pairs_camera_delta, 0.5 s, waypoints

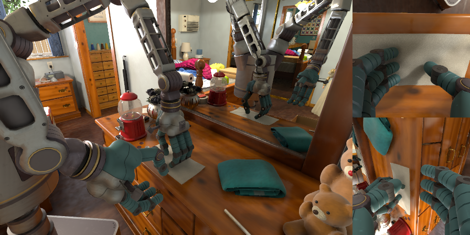R -67 204 609, 53 42 74, -52 85 -11, 45, tips 0 -38 232, 37 35 235, 0 35 235, -37 35 235. L -21 176 889, 1 91 42, -66 -31 69, 57, tips 0 45 231, 37 -41 234, 0 -41 234, -37 -41 234. Camera 562, -1 -91 -42

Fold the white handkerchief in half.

R: position x=+1 y=+0 z=+0 grip=+1 thumb thumb_x=+0 thumb_y=+0 thumb_z=+0 index index_x=+0 index_y=+0 index_z=+0 middle middle_x=+0 middle_y=+0 middle_z=+0 ring ring_x=+0 ring_y=+0 ring_z=+0 | L: position x=-1 y=+8 z=+4 rotation rx=-0.1 ry=+0.1 rz=-0.1 grip=-9 thumb thumb_x=+0 thumb_y=-8 thumb_z=-1 index index_x=+0 index_y=+4 index_z=+0 middle middle_x=+0 middle_y=+4 middle_z=+0 ring ring_x=+0 ring_y=+4 ring_z=+0
